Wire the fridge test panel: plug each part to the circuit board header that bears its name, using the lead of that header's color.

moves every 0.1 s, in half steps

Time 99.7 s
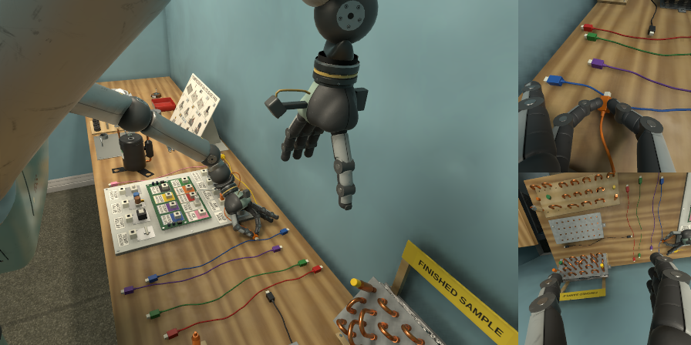C532 R530571367499600500463500593126t500425645i523574647m500574647r477574647e491488301 L506696471551564442421508440005t500513643i523407638m500490646r477408637e419596478

L453500485500542500500t500491497m500517492r500507504
L453500485501540501500t500492497r500507504e548492477
L450500482501542501500t500491497m500518492r500507504e541496475
L450500482500542503500t500492497m500518491r500507504
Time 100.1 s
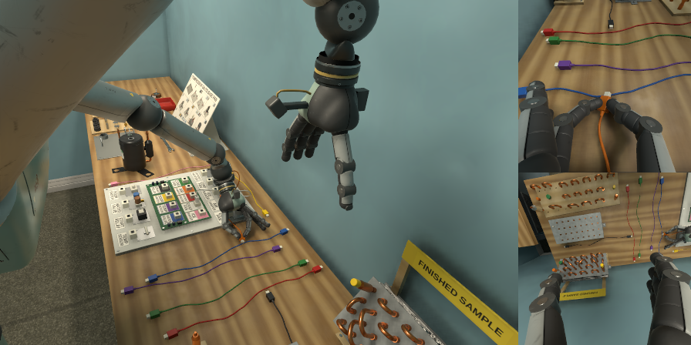C532 R530571367499600500463500593126t500425645i523574647m500574647r477574647e491488301 L496696469531564430406509467004t500511643i523410640m500489646r477416642e428594474

L450500482500540503500
L452500484500538500500
L459506488500530500500
L472510489501522501500
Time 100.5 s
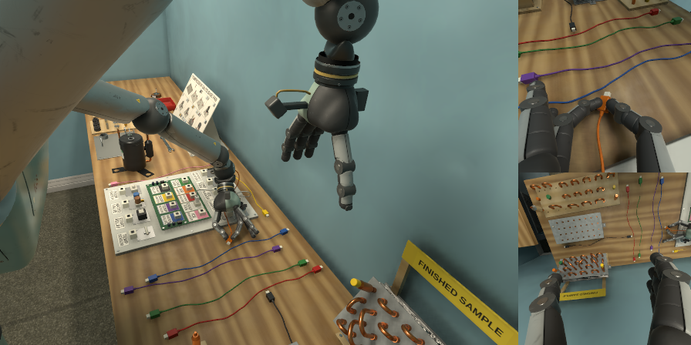C532 R530571367499600500463500593126t500425645i523574647m500574647r477574647e491488301 L487696467511564424401509493004t500511643i523410640m500489646r477420645e433594470

L480512489500512503500
hold
hold
hold
